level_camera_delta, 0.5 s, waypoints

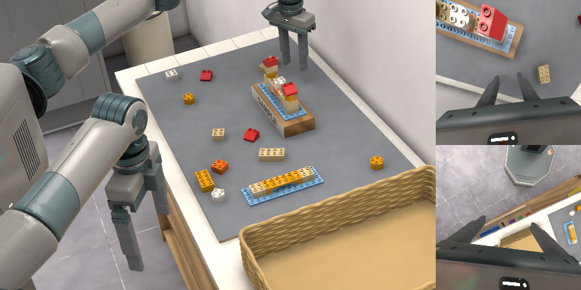R -234 892 915, 0 100 0, 27 0 96, 128. L 83 1117 1794, 0 100 0, -73 0 68, 50. Base. Camera 1931, -8 61 79, 99 13 0

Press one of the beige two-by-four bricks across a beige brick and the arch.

R500500499 L432515592500487500500 B500500500
